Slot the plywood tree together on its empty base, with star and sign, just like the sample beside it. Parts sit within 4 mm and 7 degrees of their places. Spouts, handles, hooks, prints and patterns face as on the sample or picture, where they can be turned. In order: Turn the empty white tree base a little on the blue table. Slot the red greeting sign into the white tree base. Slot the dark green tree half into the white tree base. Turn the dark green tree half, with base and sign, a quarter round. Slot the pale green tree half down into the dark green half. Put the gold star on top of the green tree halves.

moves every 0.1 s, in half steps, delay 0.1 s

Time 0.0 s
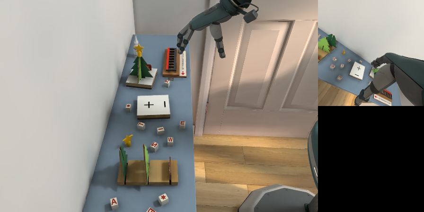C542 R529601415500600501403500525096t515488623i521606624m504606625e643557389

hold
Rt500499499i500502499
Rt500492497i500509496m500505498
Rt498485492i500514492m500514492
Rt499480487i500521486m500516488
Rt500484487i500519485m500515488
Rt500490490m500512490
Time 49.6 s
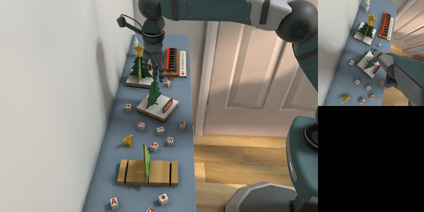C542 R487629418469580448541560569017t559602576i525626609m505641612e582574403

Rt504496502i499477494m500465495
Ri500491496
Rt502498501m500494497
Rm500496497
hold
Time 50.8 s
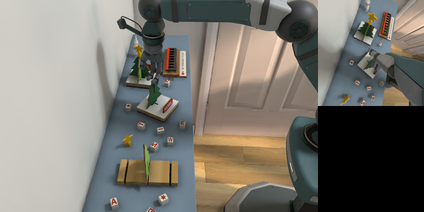C542 R487631418469580448541560569000t565596579i523581605m505584611e582574403

R500536500
R500536500500498500500
R503528497500490500500
R507520494500480500500
R508510491500470500500
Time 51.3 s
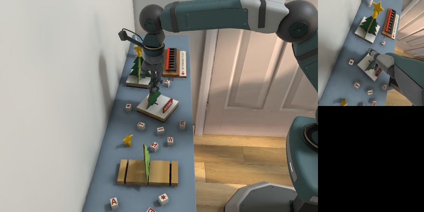C542 R488639417472580447537560571000t565596579i523581605m505584611e582574403

R512504490500462500500
R514502490500458500500i499500500m501500500
R514502490500456500500
R514502492500456500500
R514502492499454498500i498500500m502500500
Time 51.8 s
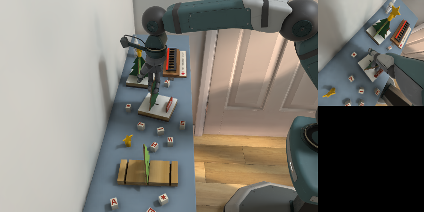C542 R492640415492580440509560579000t565596579i524581605m503584611e583573403

R515502494499454498500
R515502496500454500500m503500500
R518502497500454500500i498500500
R518502497500454500500m503500500
R516502499500456500500i498500500m503500500
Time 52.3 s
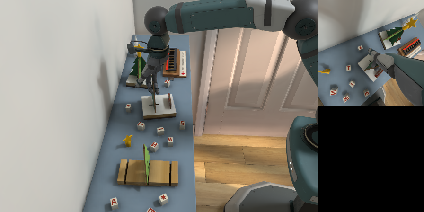C542 R497640413517580442477560577000t565596579i523580605m504584611e585572402

R517502501499456498500
R515502502499454498500
R516502504500454500500
R516502506500456500500
R516500506499456498500
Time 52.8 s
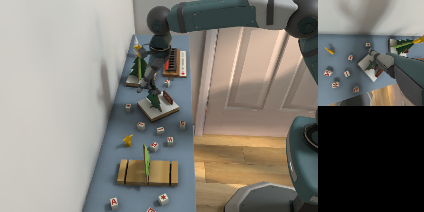C542 R502640414538580454448560561000t565596579i523580605m505584611e586571402

R515500508499454498500
R515500508499454498500
R513500509500456500500
R511502509500460500500
R509502508500470500500
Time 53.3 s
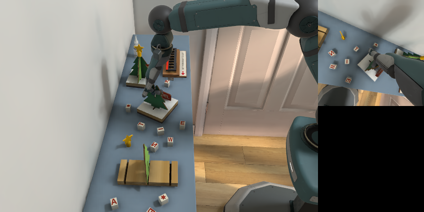C542 R507640417554580473428560536000t565596579i522580605m506584611e587570403

R506500505499482498500m501499500
R502500501499490498500
hold
Ri500501500
hold
Rm501499500
Rm500499500
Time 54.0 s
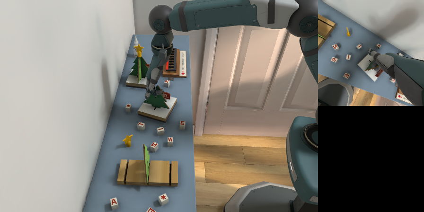C542 R508640419557580480425560527000t565596579i523580605m505584611e587570403

Ri500500501
hold
R500502500500500500500
R499502498500506500500
R499500496500512500500i500501500
R494500495500520500500
R492500494500524500500
R494500493500522500500m500501500
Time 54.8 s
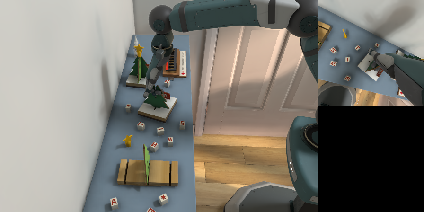C542 R507640417554580474428560535000t565596579i523581605m505583611e587570403

R497500497500514500500i500500499
R498500499500508500500
hold
hold
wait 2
R498500499500506500500
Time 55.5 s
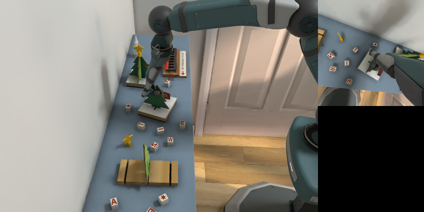C542 R506640416551580468432560542000t565596579i523581605m505584611e587570403

R497500497500512500500i499500500
R495500497500514500500
R495500497500514500500
hold
hold
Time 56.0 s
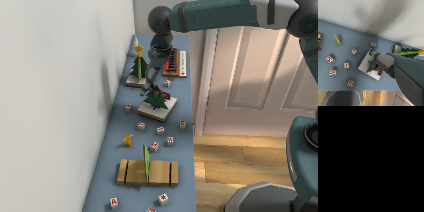C542 R505640416548580464436560548000t565596579i523580605m505584611e587571403

hold
Ri499500501m501501500
hold
hold
Ri500499500
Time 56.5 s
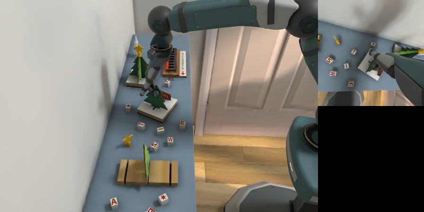C542 R505640416548580463437560549000t565596579i523581605m505584611e587571403

hold
hold
R502500501500492500500
R506500505500484500500
R506500505500482500500i500500499
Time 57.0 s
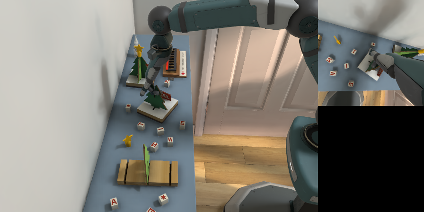C542 R505640416548580465435560547000t565596579i523580605m505585611e587571403

R506500505500482500500m499500500
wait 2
Rm500499500
hold
Ri500500501
Rt499501500i500507505m500502501
Rt496504498i501529508m500517509
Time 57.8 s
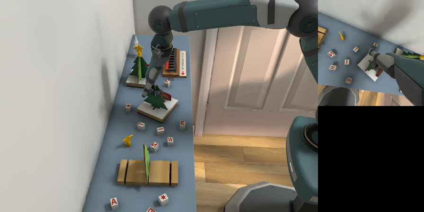C542 R506640417552580470430560540000t565596579i523580605m504584611e587570403

Rt494505497i503549501m500540509
Rt494506496i503551488m500556496
Rt494505497i502529488m500549483
Ri501512491m500524487
Ri501505495m500509492
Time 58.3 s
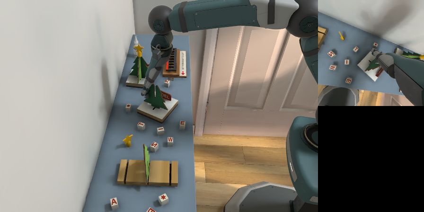C542 R506640417552580470430560540023t559602575i526638602m504642612e587570403

Rt496500501i501500500m500495505
Rt498493509i502490509m500448521
Rt494485515i502476519m501401500
Rt486480516i501473519m501404457
Rt479482511m501444441
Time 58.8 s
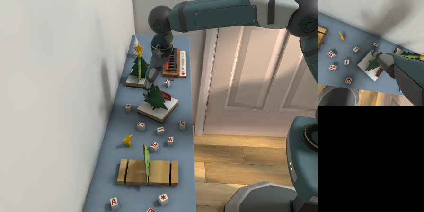C542 R506640417552580470430560540001t553597584i528631609m505595627e587570403

Rt484491503i500489505
Rt493494501m500499487
Rm500500493
R500498500t500497501m500501495
R502488499t500498501
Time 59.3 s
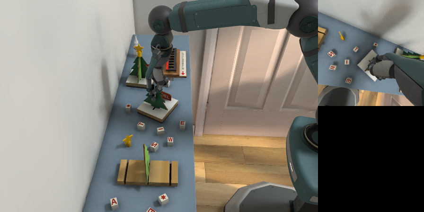C542 R506640417552580470430560540000t533580593i529610621m505539567e587570403

R502474499
R500456500
R500446500
R500440500
R500438500
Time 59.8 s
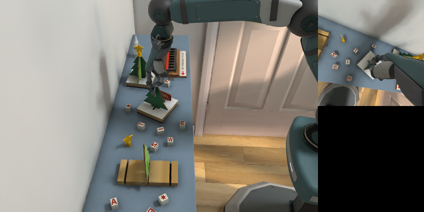C542 R506632417552580470430560540000t533578594i529610621m505540564e588570402

R500450500
R500466500
R500482500
hold
hold
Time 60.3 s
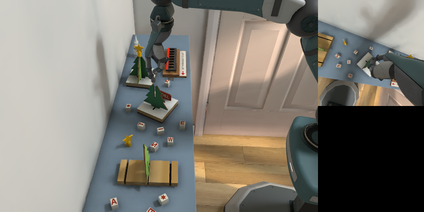C542 R506620417552580470430560540000t533578594i529610621m505540564e587570403

hold
Rt500498502m500500501
Rt499485515i499499501m500499512
Rt493453531i497498502m500510540
Rt486426528i496497503m500541557
Rt486429514i496497502m502564546
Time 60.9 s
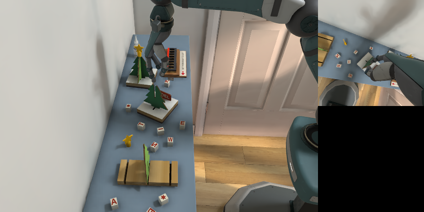C542 R506620417552580470430560540009t530551618i527609622m504541591e587570403

Rt488452499m501556521
Rt494476495m500531502
Rt497490497m500511499
hold
Rm500502500
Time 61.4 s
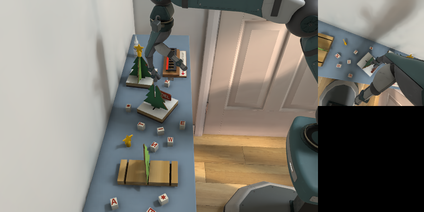C542 R506620417552580470430560540096t515488623i524606624m506606625e587570403

Rt500504501i500497501m500497500
R498500492501498502500t500517501i500484501m500488500
R494500479502496508500m500488500
R489500455504492515500t500513500i500488500m500488500
R486500431504486522500t499512500i500488500m500488500
R481502412504482528500t499514500i500487500m500488500
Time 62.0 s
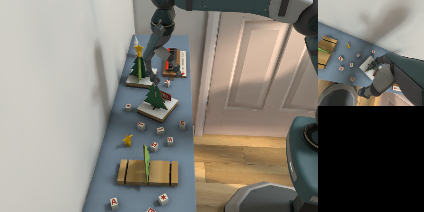C542 R504620410547584474424554537070t516506624i524589625m506592625e590568400

R477502400504480534500t500514500i500488500m500488500
R477502398502480535500t500511500i500488500m500488500
R476504397502480535500t500503500i500495500m500488500
R476504395500480535500t500502500i500495500m500495500
R478504394498480536500t500502500m500496500
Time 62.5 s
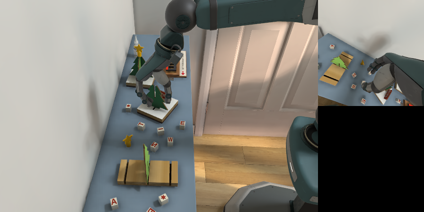C542 R497622384523596483406527522037t515521624i524572625m506573625e601563392

R479506398495482535500t501505499i500497499m500498499
R479508406495484533500t501500500i500499500m500499500
R485514425495488526500t501506499i500496500m500497499
R491518446497492518500t500499500i500501500m500500501
R495516468496496509500t499500500i500501500
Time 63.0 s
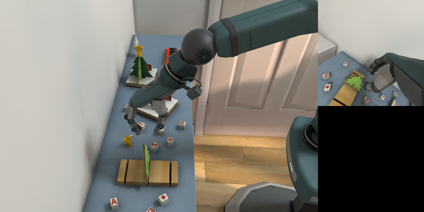C542 R491625361499598482400500507029t516525624i524568625m506569625e607561388

R496514487
hold
R500502500
hold
hold
R500500500
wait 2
R500506500
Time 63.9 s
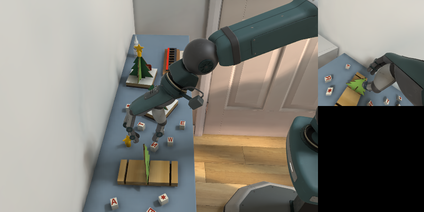C542 R491627358496598481400497506031t515524624i524570625m506570626e607561387

R500514500498502501500
R500522500
R502528499
R500530500
R500530500
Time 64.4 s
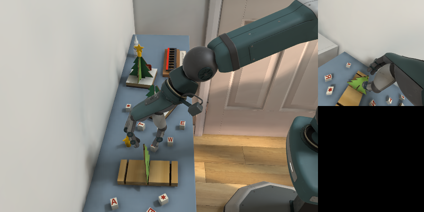C542 R491632358496598480400497507031t515524624i524570625m506570626e606561387

R501524502
R501516502
R500510500
R500504500
hold
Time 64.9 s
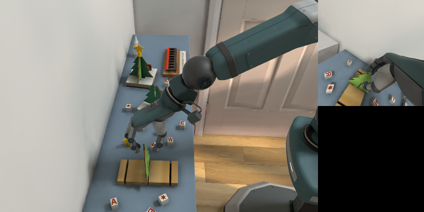C542 R491637358496598480400497507031t515524624i524570625m506570626e605561386

Rt500504500i500496500m500494499
hold
Ri500496500m500494499
Rt500503500i500496500m500495500
Rt500503500i500496500m500496500
Ri500495500m500496500
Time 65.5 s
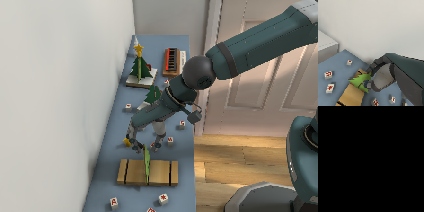C542 R491637358496598480400497507021t515528624i524565625m506563625e605561387

Rt500503500i500495500m500495500
Rt500503500i500495500
Rt500503500i500495500m500496500
Rt500503500i500495500m500495500
Rt500504500i500495500
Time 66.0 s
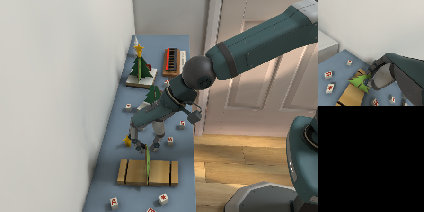C542 R491637358496598480400497507010t515532624i524558625m506557625e605561387

Ri500495500m500495500
Rt500504500i500495500
Rt499500500i500498500m500499500
Rt501510497i499495498m500496498
Rt502520492i497491496m499492495
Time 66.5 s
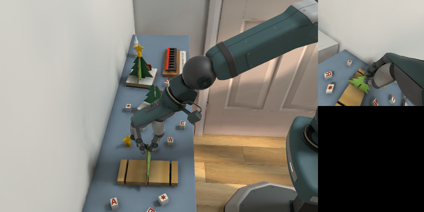C542 R491637358496598480400497507002t515535625i524552626m506552626e605561387

Rt503528488i496488494m499488493
Rt503526488m499488493
Rt503526489i497487494m498487493
hold
Rt503526488
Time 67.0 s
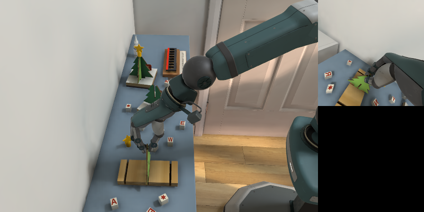C542 R491637358496598480400497507000t515538624i522551625m508551625e605561387

hold
R500494500
R500486500
R500478500
R502474499
R500478500
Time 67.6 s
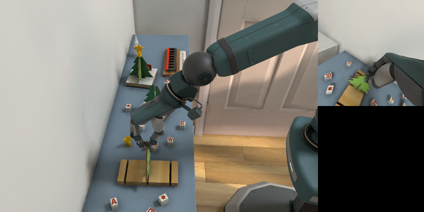C542 R491634358496598480400497507000t515538624i522551625m508551625e606561387

R500484500m497486492
R500492500
R500496500
Rm500488493
hold
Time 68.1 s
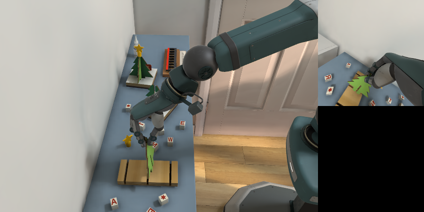C542 R491631358496598480400497507000t515538623i522552625m504551625e607561387

hold
R501494512500502500500
R503488526501504502500t503525489m497487492
R504476549501508502500
R505468569501512502500
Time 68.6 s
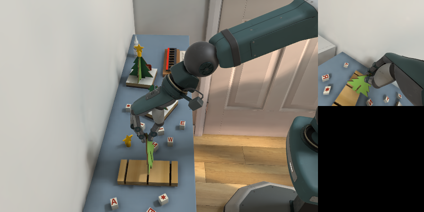C542 R491629362494598480400496509000t516538624i522552625m507551625e608561387

R505460584501516504500
R508456591501518504500
R507454596501518504500
R506456598503518503500
R506454598503518503500
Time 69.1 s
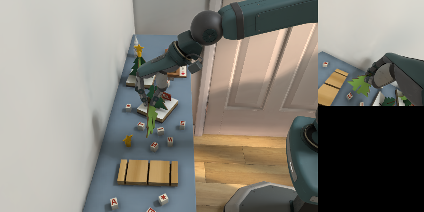C542 R492617385488598482403493524000t516538624i522552625m506551625e615559391

R507454598503518503500
R507456598503518503500
R507458598503518503500
R506470594502516501500
R506480586502516501500
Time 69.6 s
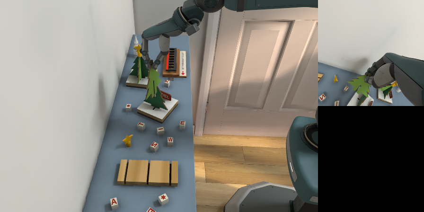C542 R494606410483597486409489540000t516538624i522552625m506551625e618558394

R505498567502512501500t502525489
R505510544502508501500
R503514524
R501510510
hold
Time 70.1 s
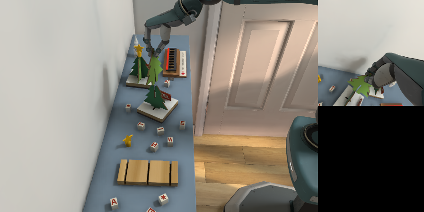C542 R495606423481597489412488547000t516538624i522552625m506551625e617558395

R501502502
hold
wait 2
R500502500
R502506499
R502508499501500502500
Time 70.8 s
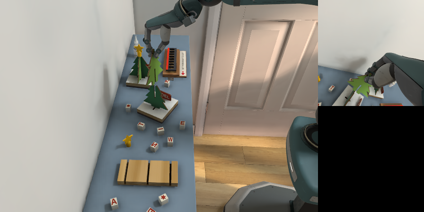C542 R495607423481598489412488547000t516538624i522552625m506551625e617558395

R499508498
R499506498
R500508500t501525489
R501506502
R500508500
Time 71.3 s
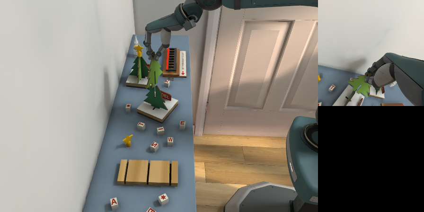C542 R495609423480597489412487546000t515538624i522552625m506551625e618558395

R500508500
R500508500i498487495
R500508500
hold
R500504500
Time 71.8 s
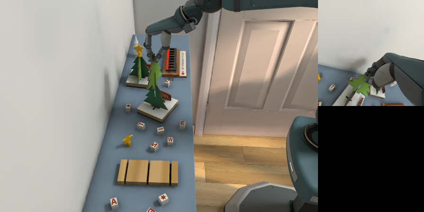C542 R495611423480597489412487546000t515538624i523552626m506551625e617558395

Ri497489495
hold
R500506500
R500510500
R500512500i498488495
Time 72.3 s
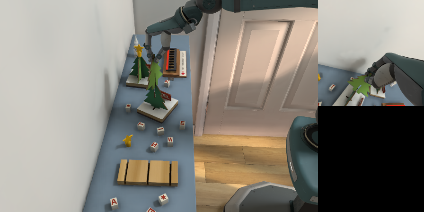C542 R495611423480597489412487546000t515538624i523552626m506551625e617558395

R501514502
R501516502
R500516500
R498514501i497490496
R500514500
